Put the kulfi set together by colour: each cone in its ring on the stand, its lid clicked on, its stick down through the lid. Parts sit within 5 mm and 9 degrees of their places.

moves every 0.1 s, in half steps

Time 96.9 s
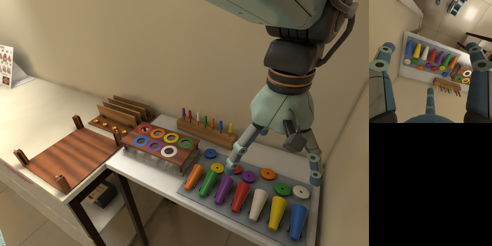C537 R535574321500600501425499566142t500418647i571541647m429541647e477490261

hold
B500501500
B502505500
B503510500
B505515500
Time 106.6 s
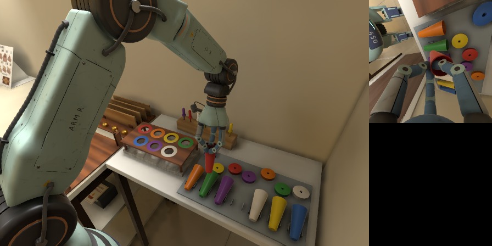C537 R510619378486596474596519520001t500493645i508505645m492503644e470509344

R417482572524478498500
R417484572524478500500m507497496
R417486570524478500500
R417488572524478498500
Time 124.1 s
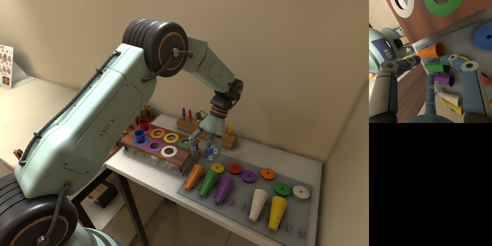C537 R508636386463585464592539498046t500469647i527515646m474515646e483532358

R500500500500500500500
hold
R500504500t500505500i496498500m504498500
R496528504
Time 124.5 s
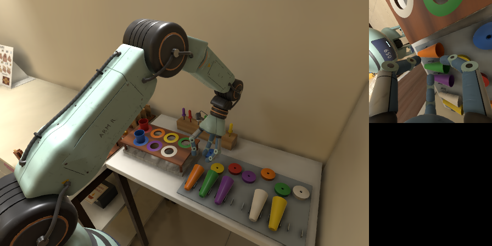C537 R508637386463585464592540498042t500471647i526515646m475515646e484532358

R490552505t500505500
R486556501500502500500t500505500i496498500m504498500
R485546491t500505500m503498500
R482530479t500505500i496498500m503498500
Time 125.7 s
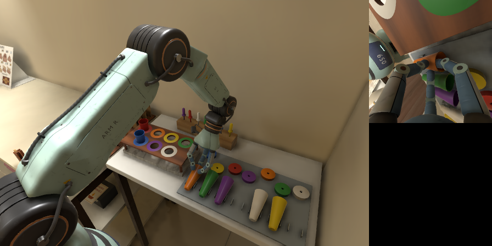C537 R503649382462585464592540497014t500488647i513508647m485509647e484535360

Ri496497500
Rt500504499i498498499m503497499
Rt500508496i494496496m509495496
R500496498t500509496i493496496m510494496
R501472492t500509496i492495495m511493495
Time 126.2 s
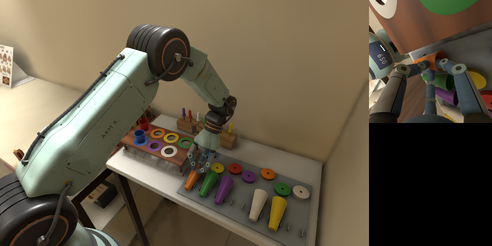C537 R503648382462585464592540497009t500491646i511507646m487508646e484535360

R501444482i492494495m509493495
R500426476t500506497i492493494m505496497
R498416476502502498500i492493494m503499498
R485410491507504490500t500505497i493494496m506497497
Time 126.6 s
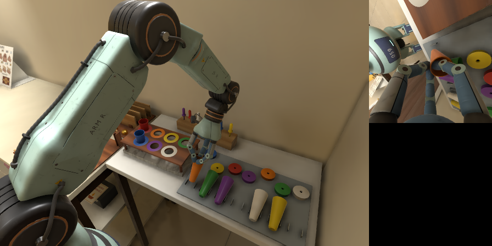C537 R503631378464587466593538497002t500493645i508506644m492504644e480523353

R467410510513508483500t500504498i496496498m504499498
R450428532520512477500
R438448552522514476500
R431466565522514476500
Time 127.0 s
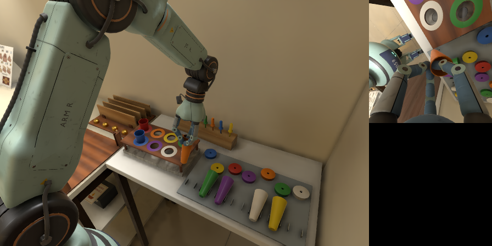C537 R491617386478596482597521493002t500493645i509506644m492504644e465506343

R431478571522514476500
R433486573522514476500i496495497m505498497
R433492573524514476500t500505497i494494496m506497496
R432498575524514474500t500507496i493494495m507497496
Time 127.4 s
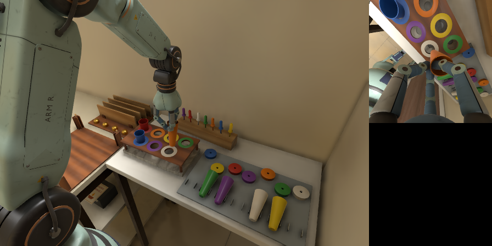C537 R477614403496600500599504485001t500493645i509505644m492504643e453500340

R432502575522514474500i492494495
R432506575522514476500m507496496
R434508573522514478500t500507496
R443510564517510483500
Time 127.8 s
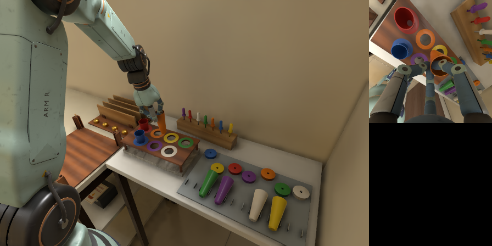C537 R463616420515598515596489474001t500493645i508505644m493503643e444500343

R456508551511506491500
R476504528t500506497i494495497m505498497
Rt500504498i496496498m503499499
R500502498502500500500
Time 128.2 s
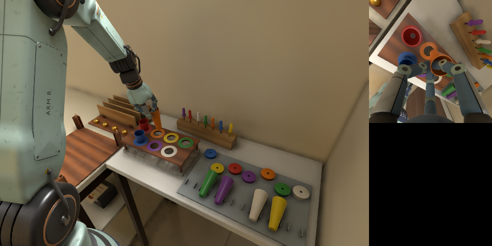C537 R458616425518597517595487472001t500493645i509506645m492504643e442501347

R502500498
hold
hold
hold
R498520498499500510500
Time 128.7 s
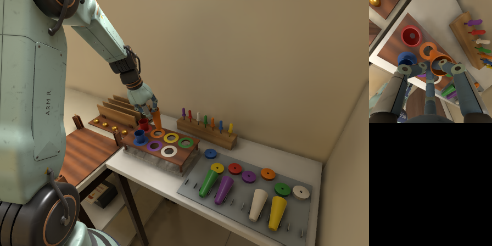C537 R458616425518597518595487472002t500493645i509506645m492504644e442501347

R498542496501500520500
R500566498501500514500
R500580500500500506500
R500566500t500505498i495495497m504498498
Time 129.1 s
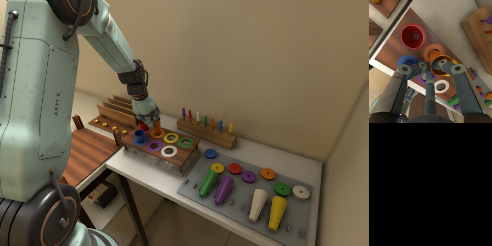C537 R458630424508598517596497472002t500493645i509506645m492504644e445506354

R500544500t500506497i494494496m506497497
R500522498t500505498i495495497m504498498
Rm504499498
Rt500505497
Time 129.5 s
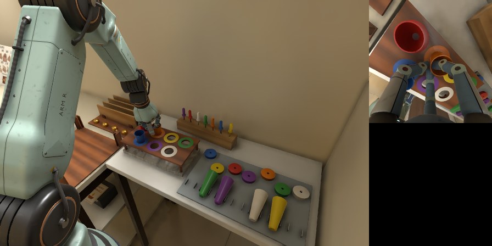C537 R458636424508598518596497472001t500493646i509505645m493503644e446509357

Rt500506497i494494497m505498497
Rt500505497i495495497
Rt500502499i498498499m502499499
Rt500499500i501501500m499501500
Rt500497500i503502500m497502500
Rt500496500i503502500m498501500
Rm499500500
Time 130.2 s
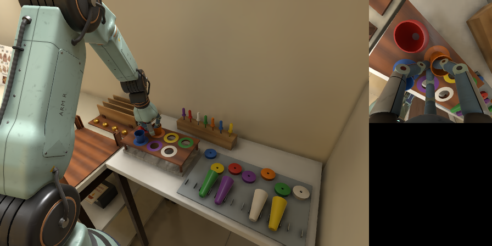C537 R458636424508598518596497472007t500490646i512507645m490505643e446509357

Rt500495500i501500500m499501501
Rt500496501i501500501m498502502
Rt500496501m497503502
Rm497502502
Ri501500501
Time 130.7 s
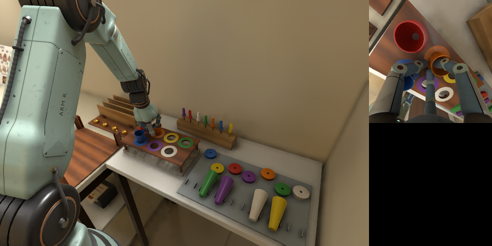C537 R458636424508598518596497472015t500484647i514508647m487507646e446509357

Rm498501501
hold
R500498500t500494500i505503500m494504500
R500484500t500485500i513508500m487508500
R502468500
R508450495
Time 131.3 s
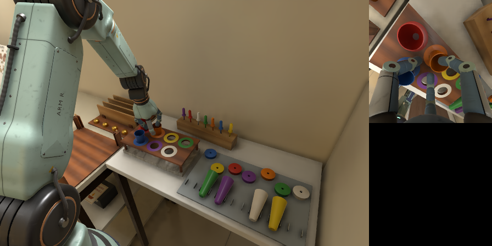C537 R458631424508598518596497472041t500471647i524514647m476514646e445507355

R521440485498498502500
R546454467490496505500
R572478451483494509500
R586496444479490513500m499500500
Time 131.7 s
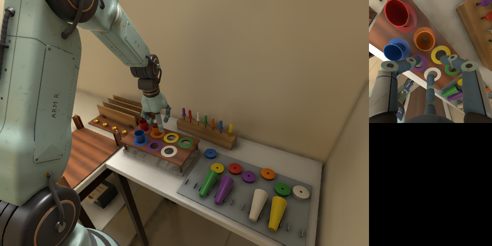C537 R470623416503599510597500476045t500469647i527516647m474515646e449503348

R588504444477490514500
R586510444477490514500
R584512442477490514500
R584516442477490514500
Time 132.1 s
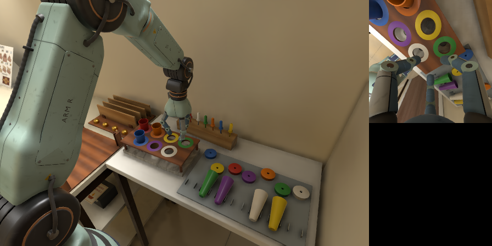C537 R488625403491599493598508483046t500469647i527516647m473515646e459507349

R586518444477490512500
R586518442477488512500
R584520444477488512500
R584522444477490512500
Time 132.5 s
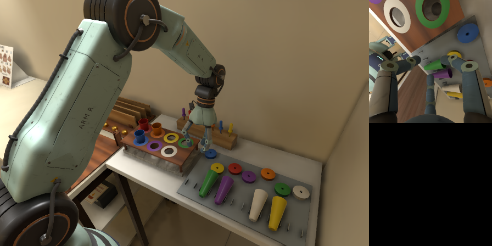C537 R507629390482595475598516490046t500469647i527516647m473515646e472516352

R584522444477490512500
R582522444477490512500
R580524446479490513500
R568520453485494509500
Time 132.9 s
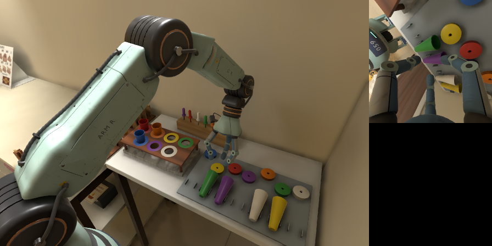C537 R525634377475588459597525493046t500469647i527516647m473515646e486530354

R551514464492496503500
R527508482
R508504495
hold
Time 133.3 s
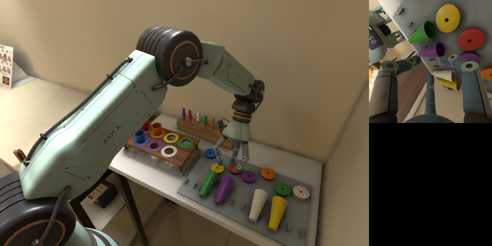C537 R530635373475587457597525494046t500469647i527516647m473515646e490535353

hold
R500528502t500505500i496497500m504498500
R500558500
R496562494500502500500t500505500i496497500m504498500
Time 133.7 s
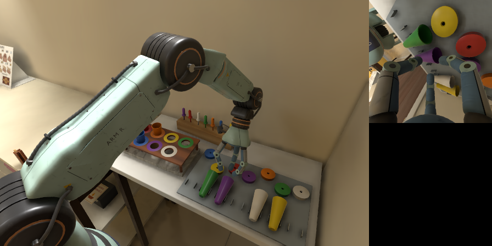C537 R530643373475587457597525494038t500474647i524513647m476514646e492538355

R493548487t500505500i495498500m504498500
R486532477t500505500i495498500m504498500
R484514473t500505500i495498500m504498500
R489504481t500505500i495497500m504498500
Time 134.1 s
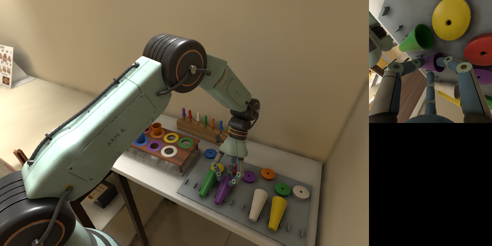C537 R527649369475587457597525493028t500479647i519511647m480512646e492539354

Rt500505500i496497500m504498500
Rt500505500i495497500m504498500
Rt500505500i495497500m504498500
Rt500505500i495497500m504497500
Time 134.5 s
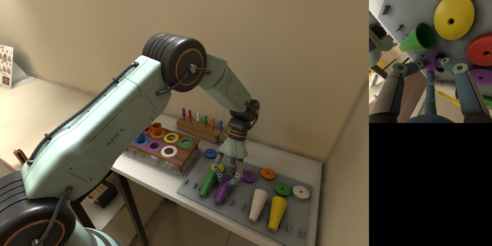C537 R527649368475587457597525493016t500486647i513508647m484509647e492538354

Rt500505500i495497500m504497500
Rt500503500i495497500m499500500
Rt500501499i499499499m501499499
Rt500505497i494496496m507496496
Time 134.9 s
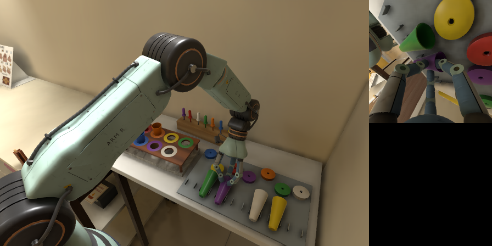C537 R527649368475587457597525493013t500487647i511506647m484509647e492538354

R500500500t500508495i490494493m512493494
R500496500t500508497i491495495m511494495
R496472494t500507497i491495495m510493495
R493446487i490494494m507495496
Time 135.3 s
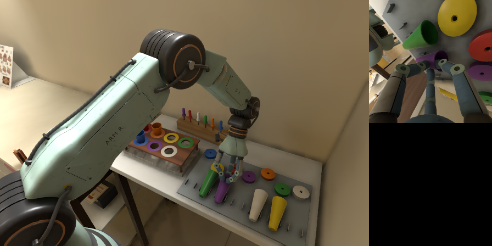C537 R527644367475587457597525493006t500491645i509506646m490506645e491536353

R489430483m505497497
R485424487m504499499
R466422502506504494500
R443428518513508489500t500505498i494495497
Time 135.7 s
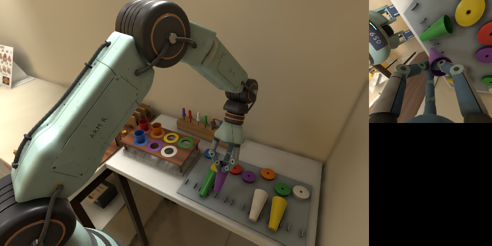C537 R521628367477589461597522492003t500491645i507505645m491504644e484523348

R428440531517510485500
R421454540519512483500m503501499
R418462546521512482500t500505497i493493495m505500498
R416468550523512482500t500506496i491492494m506499497
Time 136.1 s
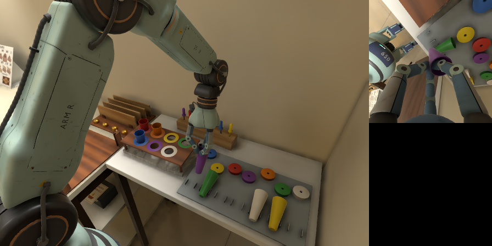C537 R503619376487596477599510486002t500492645i507505645m491505644e468506341

R414474550523512482500t500508496i490491493m507498497
R416480550523514482500
R414484552523514482500t500507496
R412486552523512482500m506499497
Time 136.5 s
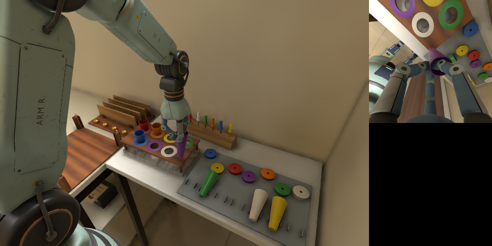C537 R485614388501600495597498477001t500492645i507504645m492504644e453497334

R412490554523512482500
R414496552523512484500
R412504552523512484500
R416510550523512484500i491490493
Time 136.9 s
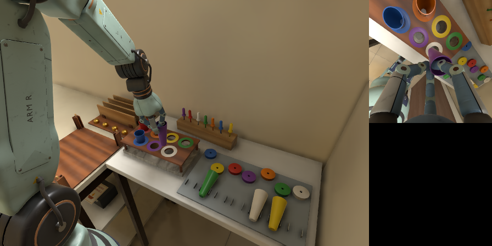C537 R466614400515598511594489467001t500492645i507504645m492504644e444494331

R429514543517508489500
R448514532508504495500
R473508518t501506497i492492494m503501499
Rt501505498i493493495m500503501
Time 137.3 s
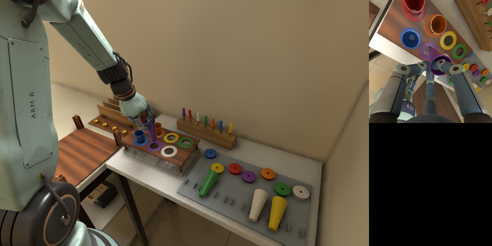C537 R456616406520597516592487464002t500492645i508504645m492504644e440495334

R500500498m500503500
Rt501505497
Ri494492495m502502500
hold
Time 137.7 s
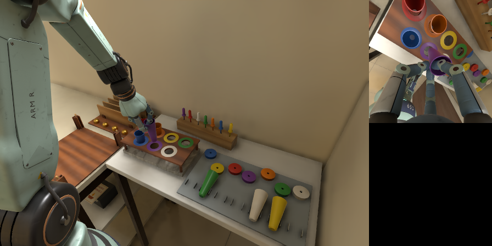C537 R456616405520597516592487464003t500491645i507504645m491505644e440495334

R502514498498500504500
R504536496491500509500
R504558498489500509500
R502574500
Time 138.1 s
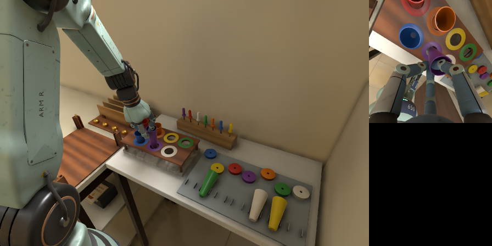C537 R457624405515598511593490464003t500491645i508504645m491505645e442498341

R500570500500500502500
R498552498t501506497i493491494
R498528498t501507496i491491493m503501498
R500510500t501506497i493492494m501502500
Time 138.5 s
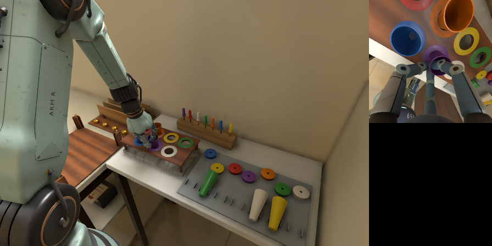C537 R457636405514598511593491464002t500491645i507504645m491505644e444503349

R500502500t501506497
Rt501506497
Rt501506497
Rt500503499i496496498m501501500
Rt500500499i500500501m500500499
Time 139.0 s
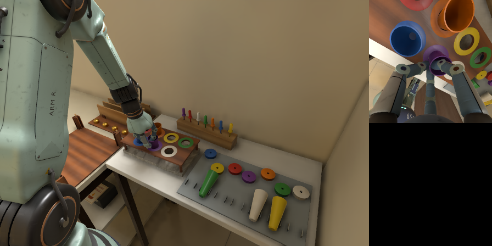C537 R457636405514598511593491464003t500491645i508504645m490505645e444503349

Rt500498500i502501500m498501500
Rt500497500i502501500m497502500
hold
Rm499501500
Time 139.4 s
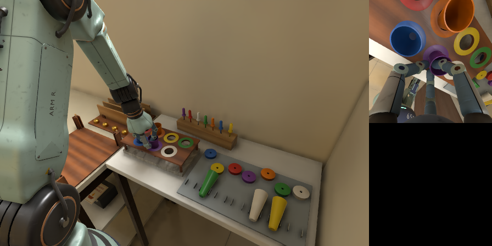C537 R457636405514598511593491464009t500488645i510505646m488507645e444503349

Rt500498500i502501500
Rt500497501i503502501m500500501
Rt500497501i503502501m499501502
hold
Rm499501501
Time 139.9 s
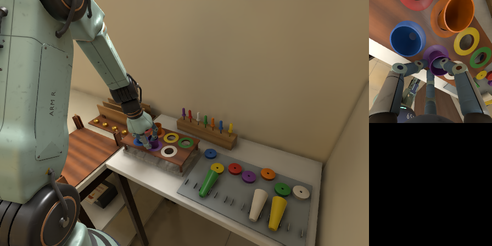C537 R457636405514598511593491464014t500485646i513507646m487508647e444503349

R500492500t500487500i511507500m489506500
R500476500t500484500i514508500m487508500
R506460498m488507500
R515444493
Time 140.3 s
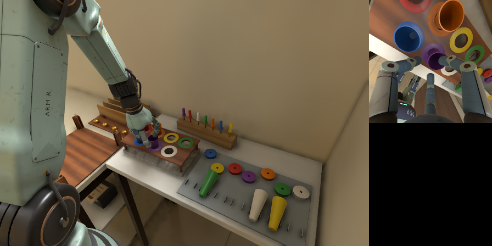C537 R458629404514598511593491465043t500470646i525514646m475515647e443500345

R537446483496498502500
R569466467492496505500i501501500
R589486460489494509500
R595496459487492511500
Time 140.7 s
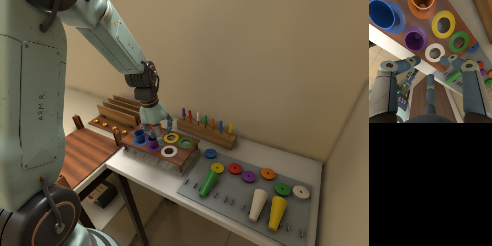C537 R470623398510599507594493468046t500469646i527515646m473516647e447497338

R595502457485490511500
R593504457485490511500
R595506457485492511500
R595510457485492511500
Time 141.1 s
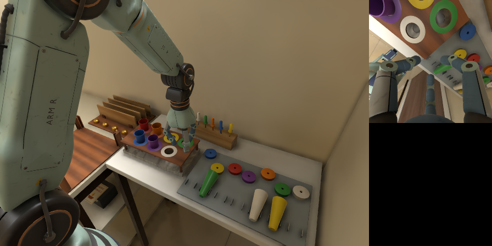C537 R494624387499600495597500475046t500469646i527515646m473516647e457501339

R593512457485490511500
R594512455483490511500
R593512457483490511500
R595514457485490511500
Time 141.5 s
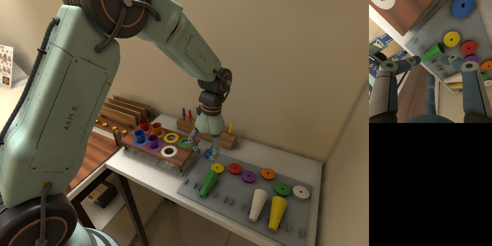C537 R514626377490598484598507482046t500469646i527515646m473516647e470508342

R593514457485492511500
R593514457485492511500
R591516459485490511500
R591516459485490511500
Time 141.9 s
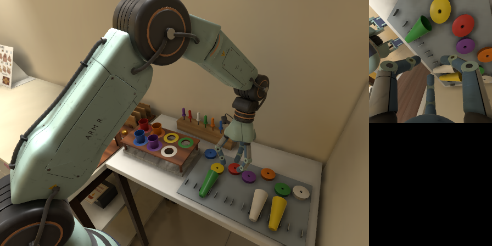C537 R535629367482594472598515488046t500469646i527515646m473516647e485520344

R593516457485492511500
R593516457485492511500
R591518457485490511500
R591520459485492509500
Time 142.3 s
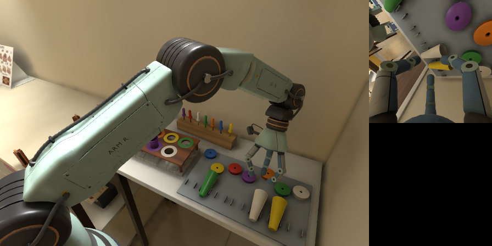C537 R555633358476589461597523492046t500469646i527515646m473516647e500538344

R583516462490494505500
R566514469496496502500
R542508479498498500500
R519504491
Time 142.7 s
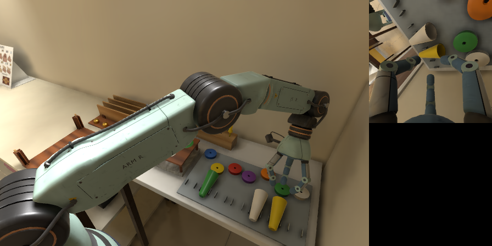C537 R567635351474587457597525494046t500469646i527515646m473516647e509555342

hold
hold
hold
R500530502t500504500i496498500m504497500
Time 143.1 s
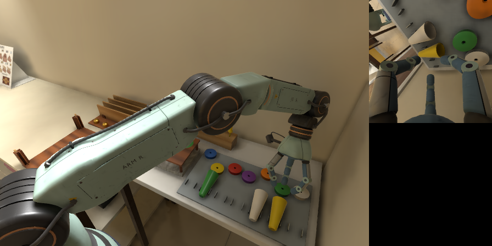C537 R568636351475587457597525494046t500469646i527515646m473516647e509556342

R500558500
R496560494t500504500i496498500m504497500
R493548485t500504500i496498500m505497500
R486532477t500504500i496498500m505498500
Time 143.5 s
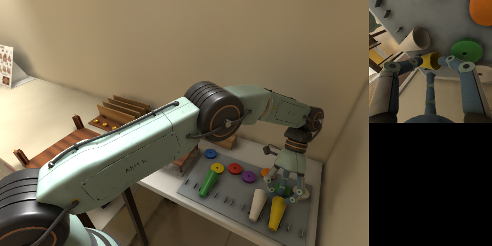C537 R566648349475587457597525494034t500475646i522513646m478512647e510561342

R484514473t500504500i496497500m505498500
R489504481t500504500i496497500m505497500
Rt500504500i496497500m505497500
Rt500504501i496498500m505497500
